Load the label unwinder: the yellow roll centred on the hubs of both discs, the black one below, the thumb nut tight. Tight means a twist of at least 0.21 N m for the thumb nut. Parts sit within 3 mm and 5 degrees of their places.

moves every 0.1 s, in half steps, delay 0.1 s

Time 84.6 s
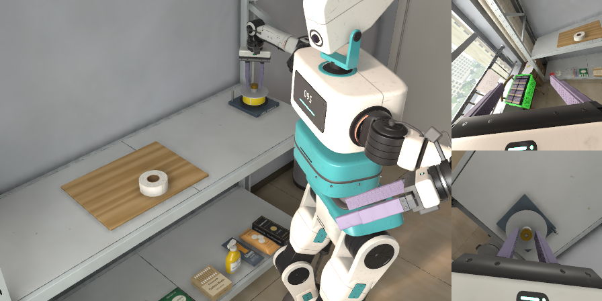C533 R528765772500600500401500512042e572697710 L555668451414550511533539586128e662675484

hold
hold
R498500500500508500494
R498500500500544500500e495512495
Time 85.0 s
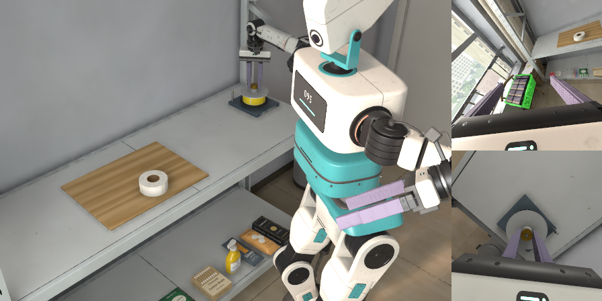C533 R529765772500600500401500515030e572697710 L555668451414550511533539586128e662675484

R498500500500580500500
R498500500500598500500
R498500500500602500500
R498500500500602500500e493516493
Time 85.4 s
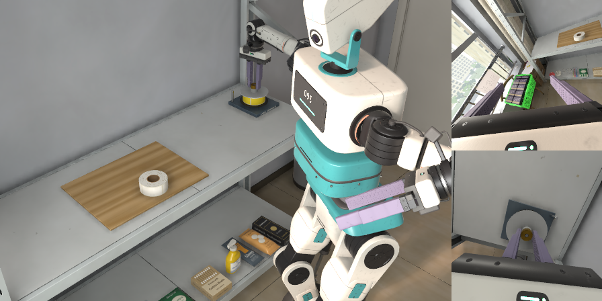C533 R529765772500600500433500574030e570700710 L555668451414550511533539586128e662675484

R500500500500600500500
R500500500500600500500
R500500500500602500500e490518491
R500500498500602500500
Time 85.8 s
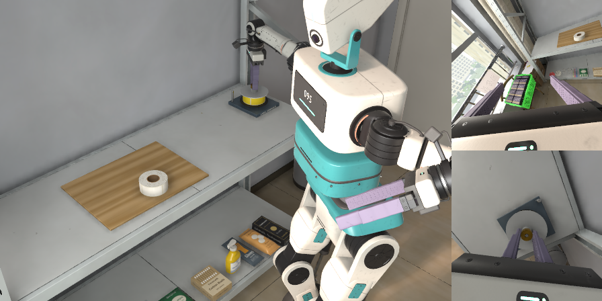C533 R528765772500600500503500600030e568703708 L555668451414550511533539586128e662675484

R500500498500602500500
R500500498500600500500
R500500498500600500500
R500500498500602500500
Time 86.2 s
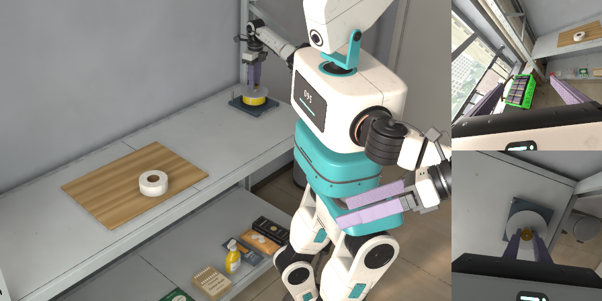C533 R529765772500600500572500569030e566706708 L555668451414550511533539586128e662675484

R500500498500602500500e506496501
R500500498500600500500
R500500498500600500500e502502500
R498500498500602500500
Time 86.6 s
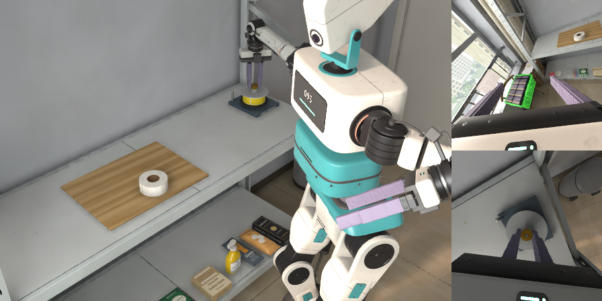C533 R529765772500600500600500499030e566706708 L555668451414550511533539586128e662675484

R497500496500602500500e502500500
R497500496500600500500
R498500498500600500500e500500500
R498500498500602500500e502498502
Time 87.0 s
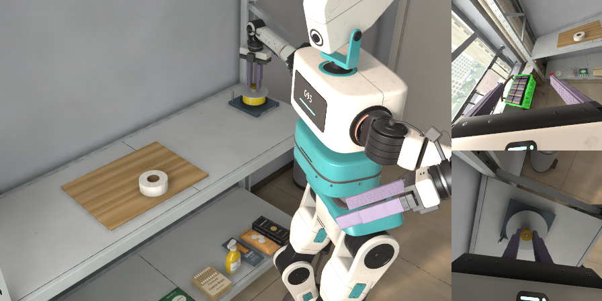C533 R529765772500600500571500430030e566706707 L555668451414550511533539586128e662675484

R498500498500602500500
R498500498500600500500e502498500
R496500499500596500500
R496500499500580500500
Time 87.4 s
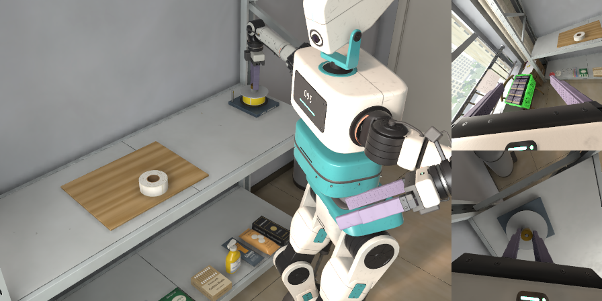C533 R529765772501600500503500400030e566706707 L555668451414550511533539586128e662675484

R496500499500560502500e504498501
R496500499500542502500
R498500498500530502500
R498500498500520500500
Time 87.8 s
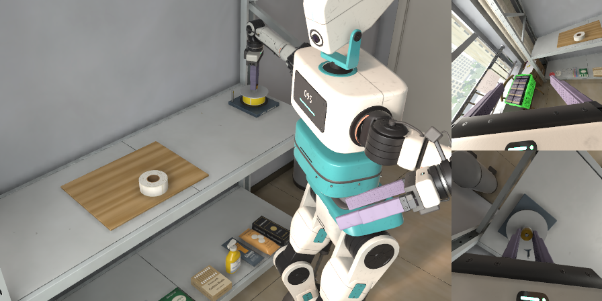C533 R528765772500600500469500405031e566706707 L555668451414550511533539586128e662675484

R500500498500510500500
R500500498498506500500
hold
hold
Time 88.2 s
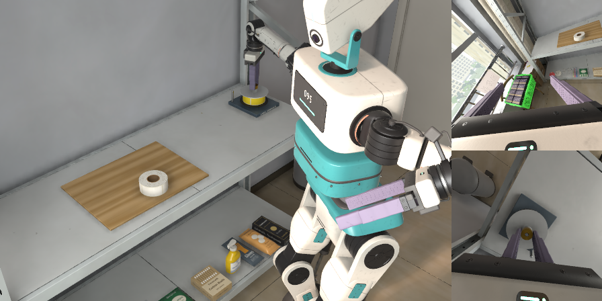C533 R528765772500600500464500407031e566706707 L555668451414550511533539586128e662675484

R502500498500514500500
R502500498500530500500
R502500498500542500504
R500500498498546500500
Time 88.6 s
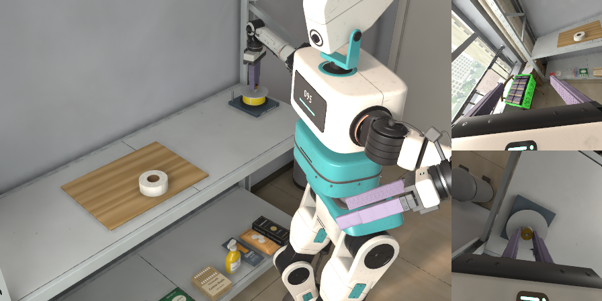C533 R528765772500600501447501415032e566707707 L555668451414550511533539586128e662675484

R500500498498540500500
R500500498500528500500
R499500496500518500500
R501500496500512500500
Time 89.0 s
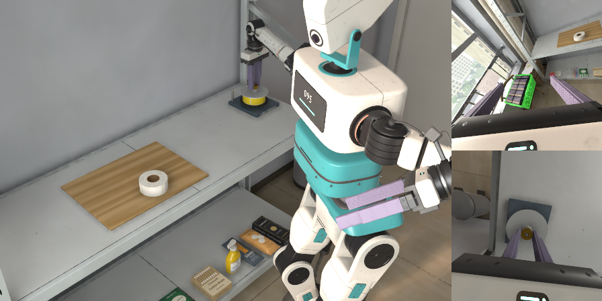C533 R528765772500600501429500429031e565708707 L555668451414550511533539586128e662675484

hold
hold
R499500496498502500539
hold
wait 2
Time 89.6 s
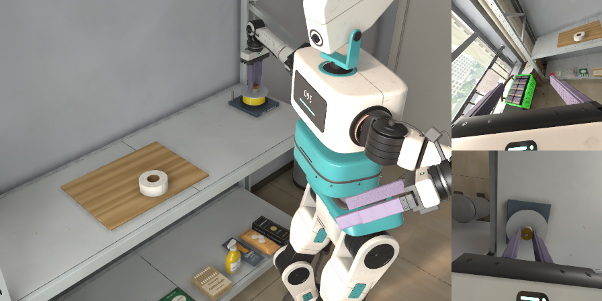C533 R528765772500600501428500431031e565708707 L555668451414550511533539586128e662675484

hold
hold
hold
hold
